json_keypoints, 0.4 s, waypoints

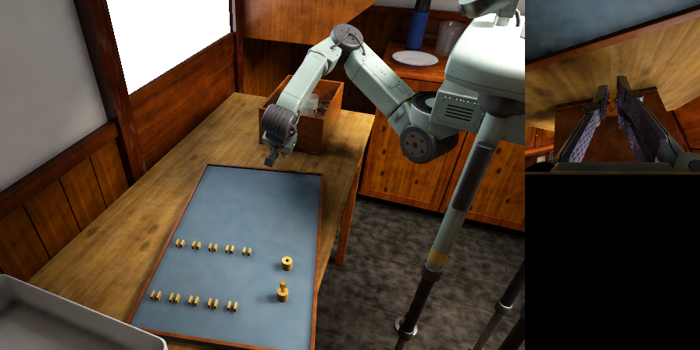R 606 123 42, 29 -56 -77, 95 21 21, 11. Base. Camera 120 952 665, 45 -67 -59, -83 -55 -1
{"arm": {"points": [571.1, 190.6, 134.8, 591.5, 119.6, 38.9, 621.2, 126.1, 45.4]}, "base": [0.0, 0.0, 0.000]}

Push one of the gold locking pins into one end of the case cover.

{"arm": {"points": [571.8, 185.9, 134.7, 593.5, 115.3, 39.2, 619.3, 120.7, 44.8]}, "base": [0.1, -0.1, 0.000]}
